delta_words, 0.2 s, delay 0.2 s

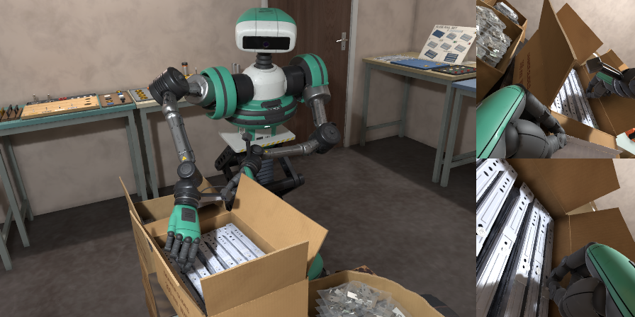R -166 592 747, -33 91 -26, 28 -17 -94, 0, tips 18 56 117, 22 62 126, 6 44 74, -10 41 66, -22 39 60. L -71 560 1016, -80 21 -56, -59 -11 80, 0, tips 15 -43 124, 17 -52 126, 7 -45 63, -10 -43 56, -22 -42 51. Base. Camera 1483, -2 40 92, 100 5 0

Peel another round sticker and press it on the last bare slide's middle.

R left 1 down 3 tipnear 4 tipright 1t500501500i500498499m500500500l500500499 L right 0 tipaway 0t503476489i505527486r500501501l501500501 B500500500
